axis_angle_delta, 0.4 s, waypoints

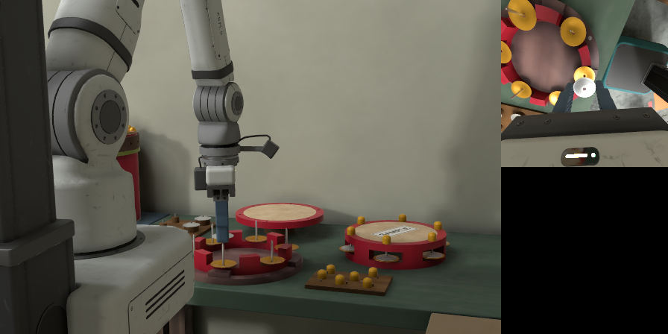R 416 -80 87, 1 0 -100, -96 -29 -1, 37. Base. Camera -736 -436 397, 95 25 -16, 25 -97 -2

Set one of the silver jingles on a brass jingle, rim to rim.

position: 0.0 0.0 -2.5; gripper: 3.2
